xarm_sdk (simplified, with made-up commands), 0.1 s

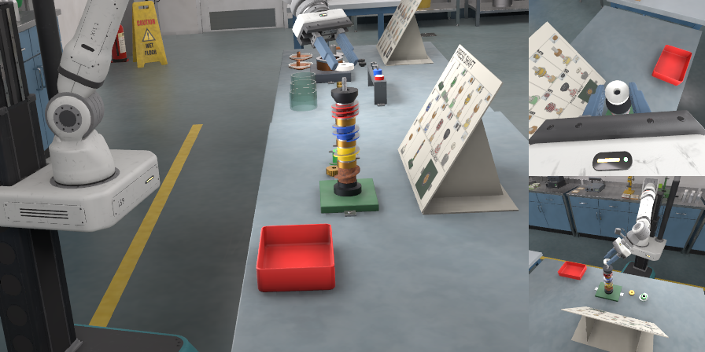R 698 2 1082, 55 -54 -64, -70 -71 0, 39. Camera 1006 -1502 1383, -29 90 -33, 96 29 -7
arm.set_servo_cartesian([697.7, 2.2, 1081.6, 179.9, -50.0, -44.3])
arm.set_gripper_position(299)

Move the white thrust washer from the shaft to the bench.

arm.set_servo_cartesian([685.9, -16.1, 1116.9, 179.8, -50.0, -44.4])
arm.set_gripper_position(210)
